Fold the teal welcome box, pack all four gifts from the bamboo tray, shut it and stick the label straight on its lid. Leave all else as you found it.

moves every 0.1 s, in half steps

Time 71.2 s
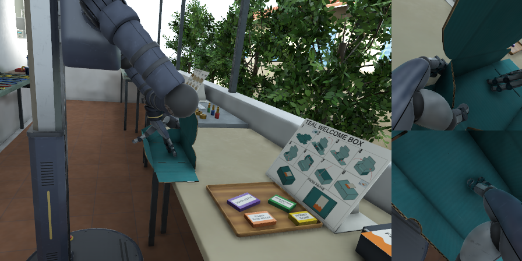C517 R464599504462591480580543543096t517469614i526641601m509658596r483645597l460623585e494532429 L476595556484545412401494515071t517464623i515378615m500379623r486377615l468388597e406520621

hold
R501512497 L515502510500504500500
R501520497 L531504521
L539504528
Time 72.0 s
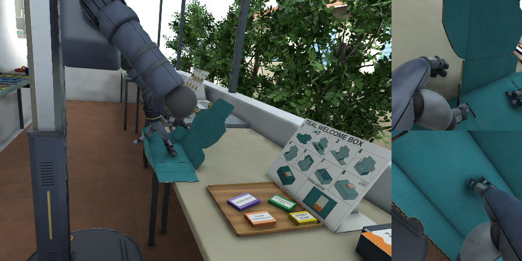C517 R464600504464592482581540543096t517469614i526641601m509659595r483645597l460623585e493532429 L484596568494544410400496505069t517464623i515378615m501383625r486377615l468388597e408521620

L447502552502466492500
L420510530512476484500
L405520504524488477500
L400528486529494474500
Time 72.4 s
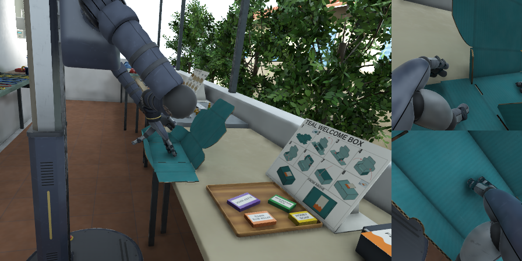C517 R464600504464592482581540543096t517469614i526641600m508659595r483645597l460623585e493532429 L466599573514554417401510490069t517464623i515378615m501383625r486377615l468388597e387519622

L399530485531496473500
L397530486532496472500
L397530486532496472500
L396532484531496473500
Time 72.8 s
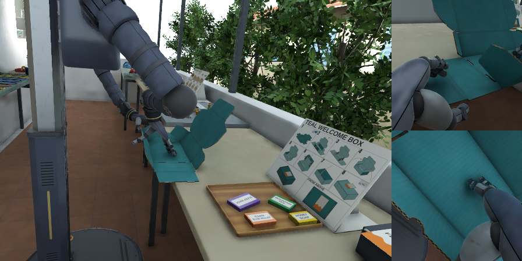C517 R464600504464592482581540543096t517469614i526641600m508659595r483645597l460623585e493532429 L445605571529567432406533492069t517464623i515378615m501383625r486377615l468388597e367519617

L400534484530498471500
L418538485533496469500
L440542488534492467500
L464546491533490465500
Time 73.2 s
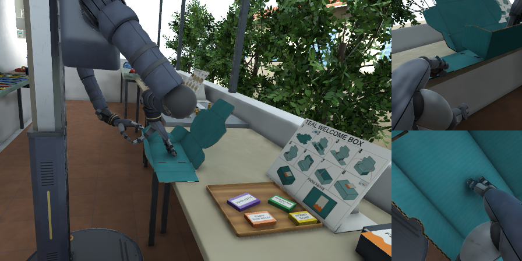C517 R464600504464592482581540543096t517469614i526641600m509659595r483645597l460623585e493532429 L429613569549572451417555498069t517464623i515378615m501383625r486377615l468388597e353523605

L482550492531490466500
L492550493531490466500
L493548492529490467500
L497530495518492480500
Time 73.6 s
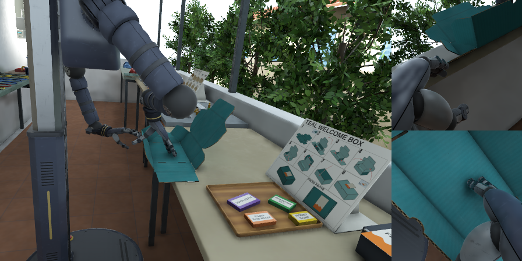C517 R464600504464592482581540543096t517469614i526641600m509659595r483645597l460623585e493532429 L427622568568567469431573506069t517464623i515378615m501383625r486377615l468388597e352536589

hold
L504502502500500500500
hold
hold
hold
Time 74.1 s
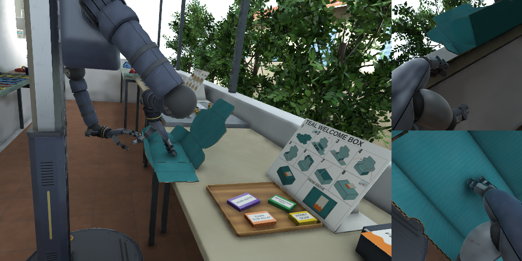C517 R464600504464592482581540543096t517469614i526641600m509659595r483645597l460623585e493532429 L427623568570565472434575507069t517464623i515378615m501383625r486377615l468388597e353538587

hold
hold
L503500501
hold
L503500501
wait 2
L516526500504496491500
L534546499506492483500
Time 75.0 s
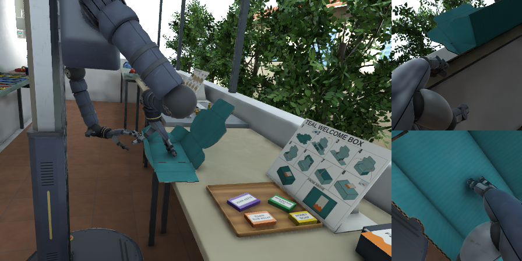C517 R464600504464592482581540543096t517469614i526641600m509659595r483645597l460623585e493532429 L428625568572564473435576507069t517464623i515378615m501383625r486377615l468388597e355540585

L546538499504492484500
L548520502502494492500
L546506508
L544496512
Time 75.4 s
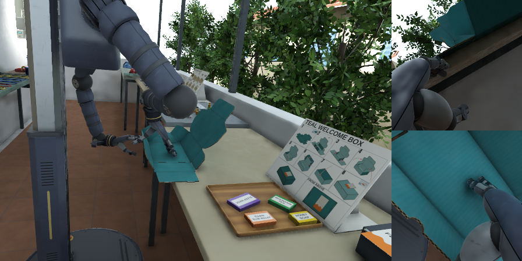C517 R464600504464592482581540543096t517469614i526641600m509659595r483645597l460623585e493532429 L438630568578558478442581506069t517464623i515378615m501383625r486377615l468388597e366548579

L532478511499502503500
L517462509498504504500
L506452506496506505500
L503446505494510506500
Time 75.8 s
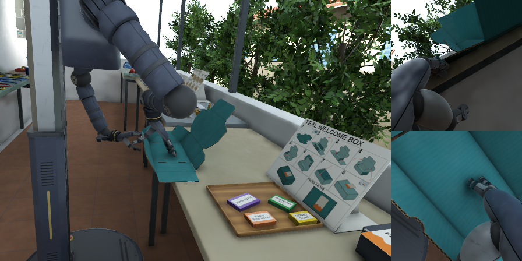C517 R464600504464592482581540543096t517469614i526641600m509659594r483645597l460623585e493532429 L442623570576559475440580506069t517464623i515378615m501383625r486377615l468388597e361543585

L511446507487516514500
L524448509481522523500
L530452508475528528500i500498499
Rm499495506 L533456509473530529500
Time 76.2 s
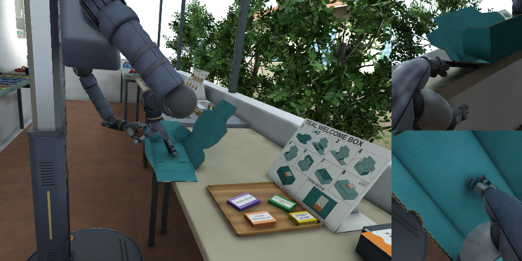C517 R464601505464592481581540543096t517469614i527642599m509661592r483646597l460623585e493532429 L445612571561566456429570507068t517464623i515380616m501383625r486377615l468388597e359533600

Rm499495507 L536460507474528531500
L539462503473526534500
L546464499472520535500
L551464496471516538500
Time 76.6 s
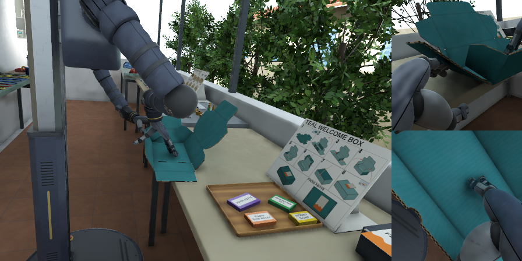C517 R465600505464592481581540543096t517469614i527642599m508660593r483645597l460623585e493532429 L452604571535566434416553509068t517464623i515380616m501383625r486377615l468388597e370524614

L552466493469514539500
L552468491469510539500
Rm500495507 L555476484471500538500
L557484479472488535500
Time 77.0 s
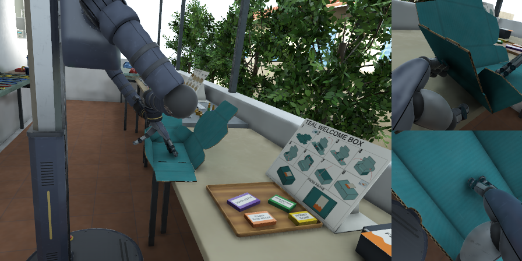C517 R465600505464592481581540543096t517469614i527642599m508660593r483645597l460623585e493532429 L461598568514558420405532506068t517464623i515380616m501383625r486377615l468388597e382521620

L555492471473478534500
L553500467476472535500
L556500470480472530500
L557500474484478523500
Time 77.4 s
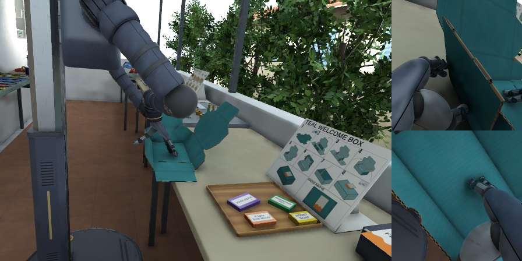C517 R465600505464592481581540543096t517469614i527642599m509660593r483645597l460623585e493532429 L474596562517544412401504484070t515465623i515378615m501383625r486377615l468388597e387524619

L560500484489494513500t500499500
L560502495499510505500t499498499
L552502498503522501500t498498499
L540502498504530500500
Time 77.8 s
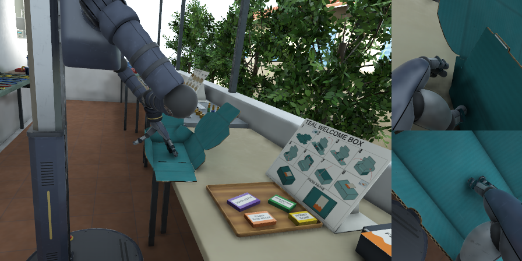C517 R465600505464592481581540543096t517469614i527642599m509660593r483645597l460623585e493532429 L485596560510541410401497488070t512465622i515378615m501383625r486377615l468388597e400525618

L524500498505534501500
L511500496505536501500t502499500
L496498493505530501500t504499500
L482498489504520502500t505499500
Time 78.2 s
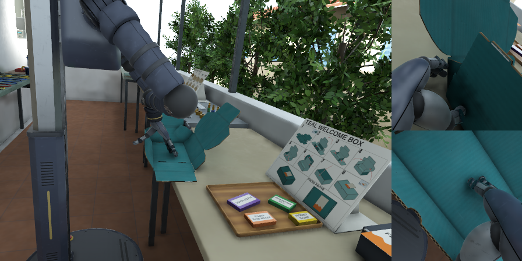C517 R465600505464592481581540543096t517469614i527642599m509660593r483645597l460623585e493532429 L487596560488545411401496511070t511465622i514377614m501383625r486377615l468388597e413522619

Rm500496506 L469496483500512504500t505500501
Ri500502497 L463496480t505501501i499504502
L461496481499504503500
L463498484499504503500m501502501
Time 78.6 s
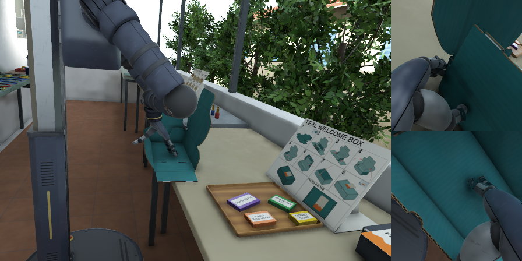C517 R464600504464592482581540543096t517469614i526641600m508660594r483645597l460623585e493532429 L480595558483545412401494516070t514464623i514378615m500381624r486377615l468388597e411519621

L475500489t501500500i499501500
Lt499500500m502505502
Ri501503496 L494502494t498500500
L494502494t497500500
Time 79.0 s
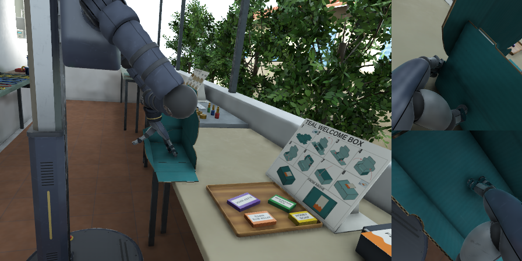C517 R464600504464592482581540543096t517469614i526641600m508660594r483645597l460623585e493532429 L478595557483545412402494516071t514465623i514379614m500379623r486377615l468388597e409519622

Ri501503495m500495506 Lt498499499
Rt499504503 Lt500499499
Rt498514507 Lt502499500
Rt498522509i500502497m500497504
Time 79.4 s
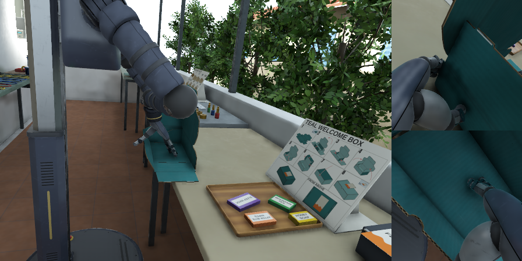C517 R465600504465592482581540543096t516475618i526641600m508659595r483645597l460623585e493532429 L478595557483545412402493516070t513464622i514378614m500379623r486377615l468388597e409519622

Rt497522507
Rt497528506 Lt502500500
Rt495540505
Rt497538505 Lt503499499
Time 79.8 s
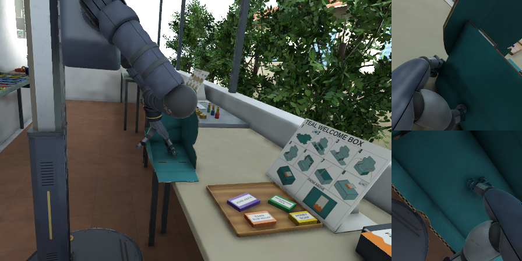C517 R464600504464591481581541543096t512501625i526641601m508659594r483645597l460623585e493532429 L477595557482545412402494516070t513464622i514379615m501379623r486377615l468388597e409519622

Rt505522502m500497505
Rt506516500i501503496m500497504
Rt506518498 Lt502498500
Rt505520498
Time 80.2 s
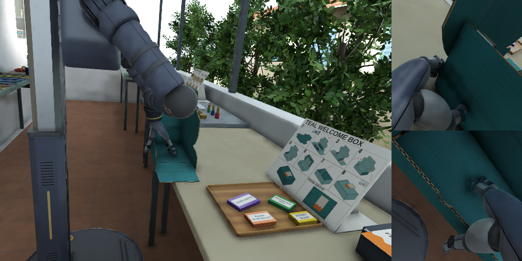C517 R464600504464591481581541543096t515530627i526641600m508660593r483645597l460623585e493532429 L477595557482545412402494517070t514464622i514379615m501379623r486377615l468388597e409519622

hold
R502512496t511509499i500500501
R503510498493500511500t512505499i500499501m499495507
R506500499487500521500t511504499
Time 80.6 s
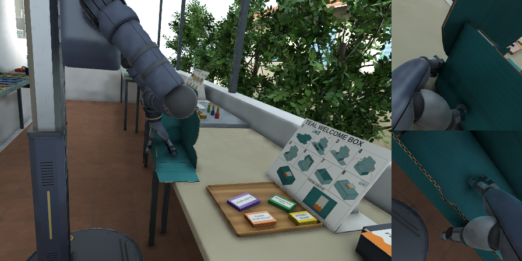C517 R464600504464591481581541543095t526541626i526642599m508661592r483646597l460623585e493532429 L477595557482545412402493517070t514464622i514379615m501379623r486377615l468388597e409519622

R510490501482500529500t497509498i501499501m500495507r501500500
R510486501481500534500t483515495i502500500m501496506r500500501
R510486501481500534500t482519493i500500501m504495506
R507492500486498527500e516486516
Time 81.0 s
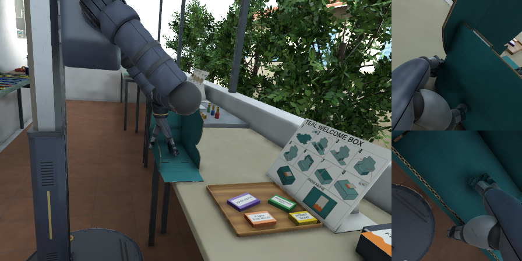C517 R465596504451583474574556538090t514549624i527643598m507664586r483646596l460623585e496530431 L478595557482545412402493516069t515463622i514379615m500379623r486377615l468388597e409519622

Rt497512495i500497503m505491512 Lt499499499
R502506499t501511496m504491513 Lt499498499
Ri501498502 Lt500499499
Rt502510496i501500501m503492512 L496502493498500501500
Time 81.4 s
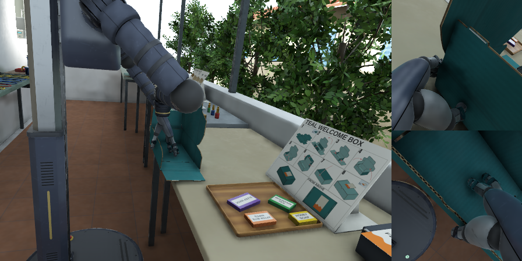C517 R465595505449582473573557538087t512551623i526642599m508664586r483646597l460623585e497529432 L478595557483545412402493516068t515461621i513378614m500379623r486377615l468388597e409519622

R500512500494498513500t502511496m502492512 L500502488498496501500t501500500
R500516500495498512500i500499501r500500499 L504502486500490500500t501499500
R499518498 L503502489
R501518497495498512500
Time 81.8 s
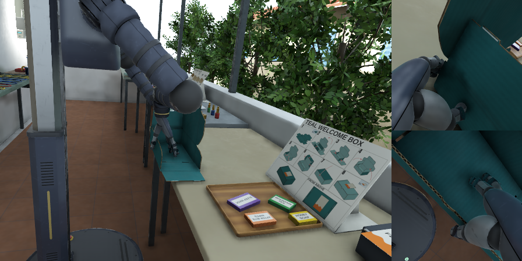C517 R465596505451583474573556539087t513552623i526643598m507664586r482646597l460623585e497529431 L478595555487545412401493511067t514462621i514379615m500380624r486377615l468388597e407519621

hold
Lt501498499
hold
hold
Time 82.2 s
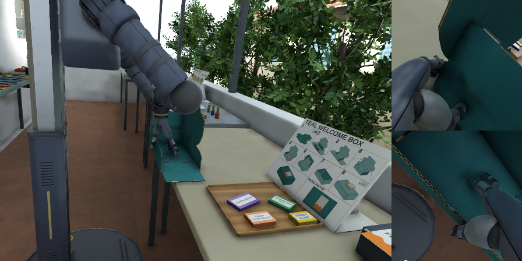C517 R465597505452584475574555539087t513552623i526643598m507664586r482646597l460623585e496529431 L478595555487545412401493511067t514462621i514379615m500380624r486377615l468388597e407519621

R501516497494500510500 L499502491496490500500
R501520497495500507500 L498502485496482500500
R498516497496498509500r501498503 L497502488496486500500
hold
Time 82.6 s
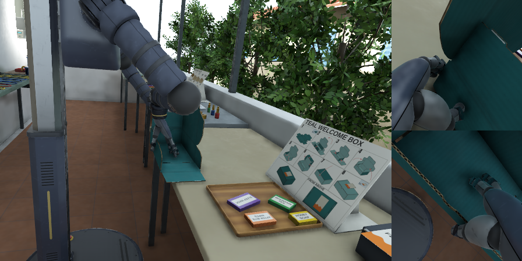C517 R465598505455586476576551540084t513554622i526643598m508663587r482646597l460623585e496530431 L478595554495543410400493502067t513461620i514379615m501380624r486377615l468388597e403521621

hold
R501512497 L500502493500500500500t504500501
Lt505499500
Lt506499500
R501514497 L500502493t506500500
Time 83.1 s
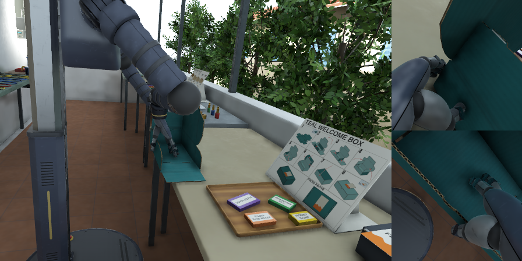C517 R465598505455586476576551540084t513554622i526643598m508663587r482646597l460623585e496530431 L478595554495543410400493502067t513461620i514379615m501380624r486377615l468388597e403521621

R500518496494498510500 L501500497500506500500t507500501
R497522495497498506500 L501500502501512502500
L502502503501510502500
L500502500500502500500t497498500
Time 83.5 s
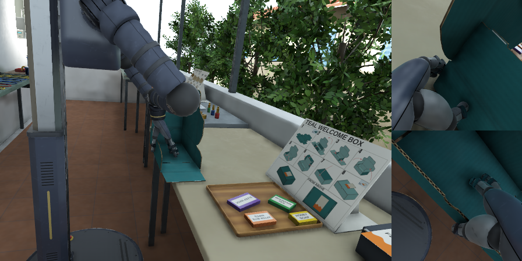C517 R465599505458588478578548541081t513556621i526643598m508663588r482646597l460623585e495531430 L479595555490544411401493508068t518462622i514379615m501381624r486377615l468388597e406520621

R500516496494498513500 L497502495499484498500t493497499
L496502489498466497500t491497498
L492502491497456495500m502503501
R500514496 L492502493498452492500t501499500m501501501
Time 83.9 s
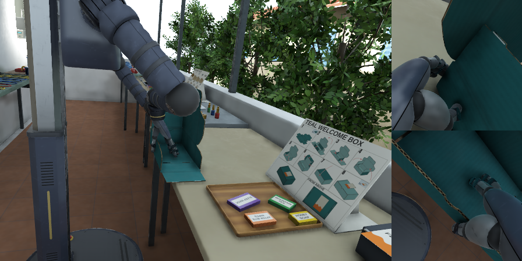C517 R465599505458588478578547540081t513557621i526643598m508663588r482646597l460623585e495531430 L478594554513543410401496483065t508460620i514379615m501382624r486377615l468388597e395524619

L492502493500454488500t508501501m501501500
L488500491505460481500
L484498488512470470500t512502502
L480496486519480461500t514504502
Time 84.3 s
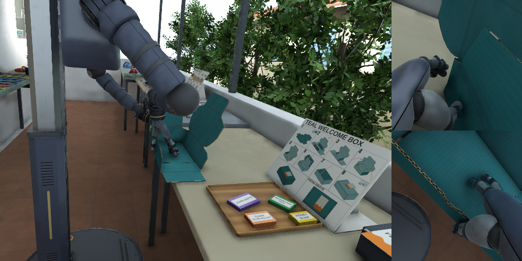C517 R465599505458588478578547540081t513557621i526643598m508663588r482646597l460623585e495531430 L476594554542543420410514460061t511457619i514379615m501382624r486377615l468388597e373535605

L482496485523488459500t514505502
L486498483524492458500t513506502
L488498484525496455500t512507503
L490498483525498455500
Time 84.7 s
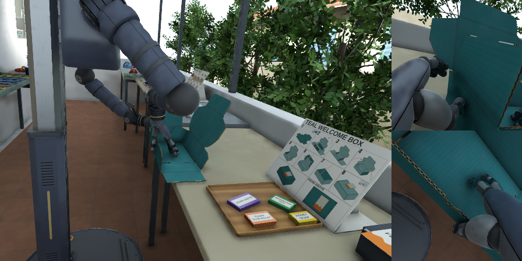C517 R465599505458588478578547540081t513556621i526642598m508663588r482646597l460623585e495531430 L474593553559541430421548461059t516455618i514379615m501382624r486377615l468388597e364542590

L492498482526498457500t509507503
L493498483526498457500t507507503
L494500482527500459500t506507503
L494500482528504461500t505507503
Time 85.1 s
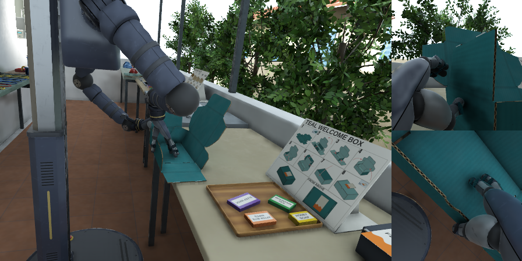C517 R465599504458588478579547540081t513556621i525642599m508663588r482646597l460623585e494531430 L472592553570534438438573471059t515455618i514379615m501382624r486377615l468388597e365547582

L497500483530516469500t505507503
L500502484534526478500
L502502483537532483500t508507503
L503502482536532486500t510508503
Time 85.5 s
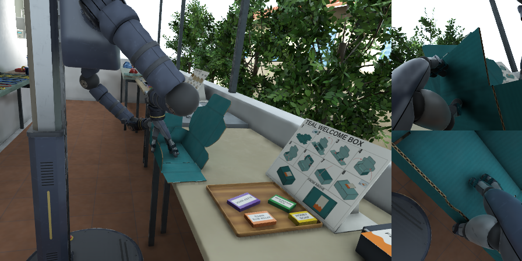C517 R465599504458588478579547540081t512556621i525642599m507663588r482646597l460623585e494531430 L472592552566537435453588503059t512455618i514379615m500382624r486377615l468388597e371547587

L502502480536534486500t512508503
L502504476537534488500t513508504
L502504476537534492500t513506503
L502504476538532499500t513506503
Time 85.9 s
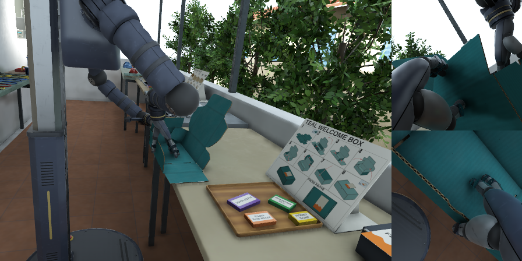C517 R465599504458588479579547539080t512557621i524642599m506663588r480646597l460623585e494531429 L472592550554551433464586536063t516458619i514379615m500381624r486377615l468388597e377543597

Rt501508497 L504506475542528508500t511505502
L505508472543526514500t509504502
L505508469542524517500
L506508471542522520500
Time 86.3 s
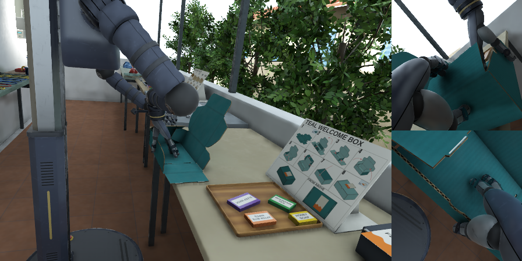C517 R465599504459588479579547539080t512557621i523643598m506663588r481646597l460623585e494531429 L472592548537575445465566566072t519467622i514379615m500381623r486377615l468388597e383535609

L506510474543518522500
L506512474543516522500t497494498
L504514470543514522500t492493498
L505516472543512522500t490491498e583458528
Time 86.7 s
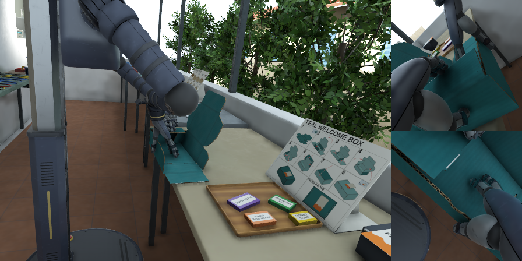C517 R465599504459588478579547539080t512558621i523643598m506663588r481646597l460623585e494531429 L472593546520592467466538586079t515471623i513379615m499376621r485377615l468388597e396524619

L507514480529508513500t491490497e559476514
Lt493487496e532494503
Li499503501m501508503r501504502
hold
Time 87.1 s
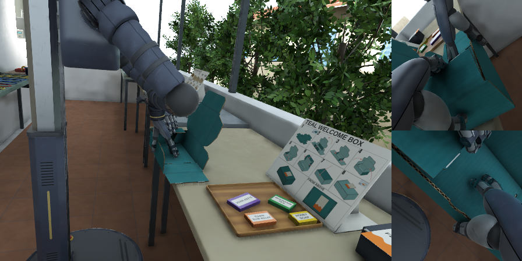C517 R465599504459588478579547539079t512558621i523643598m506663588r481646597l460623585e494531430 L472593544516595475466529589083t509475623i513377613m500377622r485376614l468388597e403520622

L507512496497500499500
L501512502483496491500
L496510509467492482500
L495508515457490478500t505485497r500502501
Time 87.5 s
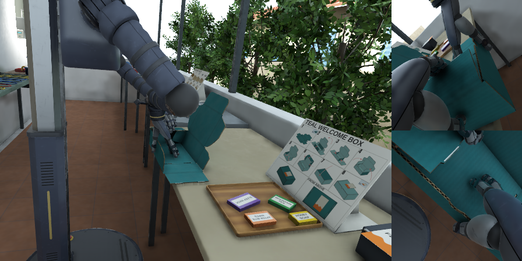C517 R465599504458588479579547540079t512558621i523643598m506663588r481646597l460623585e494531430 L471593545525589462465545582084t507476623i513377613m500377622r486376614l468388597e396523620

L496508516454488476500t509485498r501504502
L496510514454484476500t512485498i498503501r501506504
L496510509453480479500t512484498r500508505
L498510508454478480500t514484498r499510505
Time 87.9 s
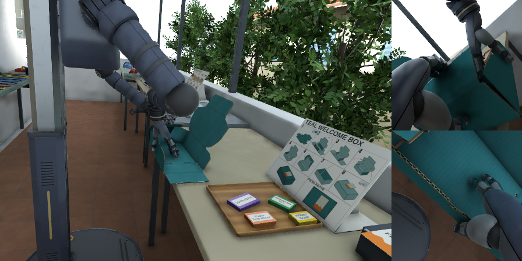C517 R465599504458588479579547540079t512558621i523643598m506663588r481646597l460623585e494531430 L471592549543568441467573560084t512475623i513378613m501375621r486381618l468388597e382534610

L497512506452476481500i497502500r498508504
L497508511453474483500
L498504508455474487500t497492498r500493496
L501504509457472497500t493492498
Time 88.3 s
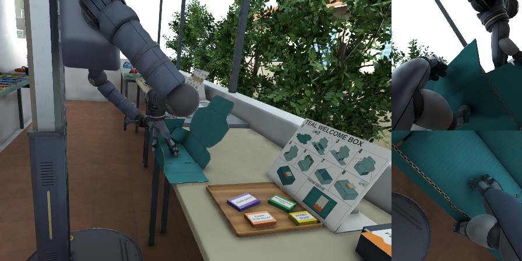C517 R465599504459588479579547540079t512558621i523643598m506663588r481646597l460623585e494531430 L470592550559544432468589531072t518468623i513380614m500383624r485384619l468388597e378544596

L502504508459470510500t491492497
L503504510461468516500t492495497
L502504511462468518500
L502506511462468518500t501499499
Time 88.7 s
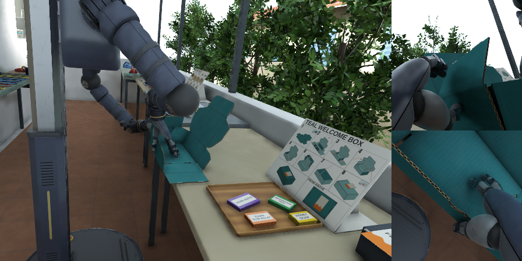C517 R465599504458588478579547540079t513559621i523643598m506663588r481646597l460623585e494531430 L471592552570531435457590496064t507460619i513380613m500383624r485378615l468388597e372548587

L502506511463470519500t506500501
L504504511465476527500t511501501
L507504512466486533500t513502501
L509506511469494539500t513502501
